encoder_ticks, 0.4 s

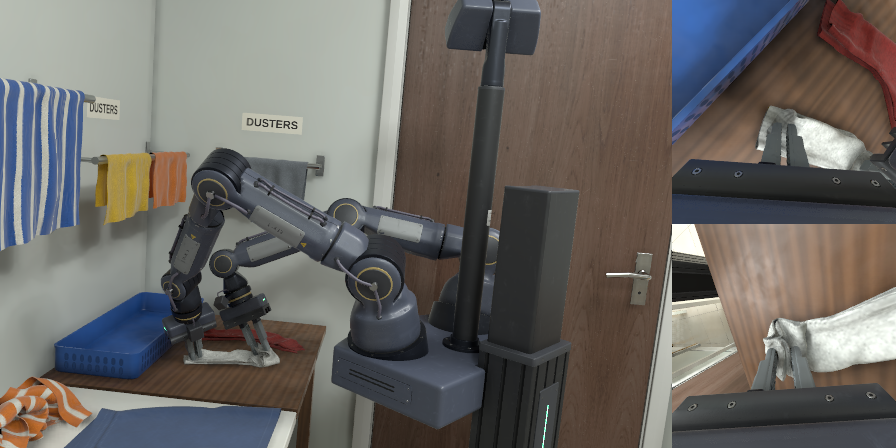R joints -36 94 7 34 -16 93 -73, 432 160 36, -40 -24 -88, 76 45 -47, 18. L joints 35 50 15 93 -8 26 -35, 523 284 21, 24 -37 -90, -27 -91 31, 6. Torso joints 539. Base. Camera -678 1130 552, 67 -73 -13, -73 -68 8
1636,3116,2125,2432,1864,3111,1221,18,2446,2621,2224,3104,1953,2349,1652,6,539,0,0,2048

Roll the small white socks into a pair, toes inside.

1630,3086,2125,2450,1861,3093,1225,22,2447,2627,2224,3102,1953,2347,1651,8,539,0,0,2048
